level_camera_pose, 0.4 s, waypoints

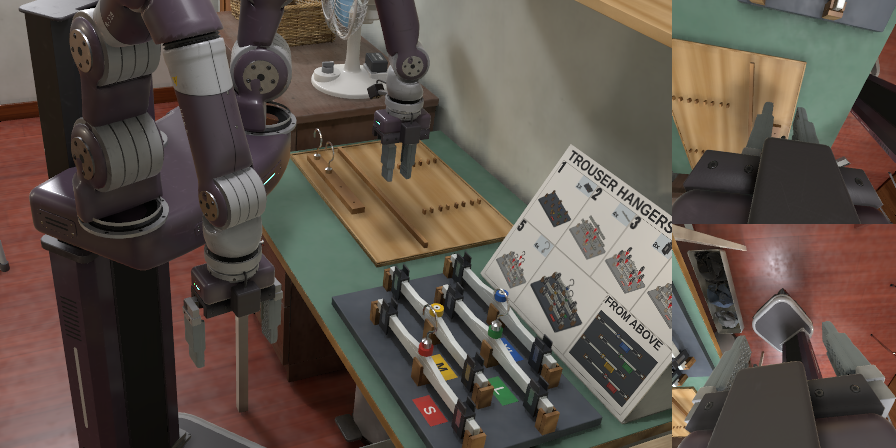R -94 720 839, 0 100 1, -86 0 -52, 94. L 157 747 1382, 0 100 -2, -93 -1 -38, 28. Base. Camera 931, 3 53 85, 100 -6 0
R477680460500600501414500448094 L539687595500600498407499462028 B500500500

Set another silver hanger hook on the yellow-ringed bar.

R477680460500600500414500448094 L524692630500600500408500461028
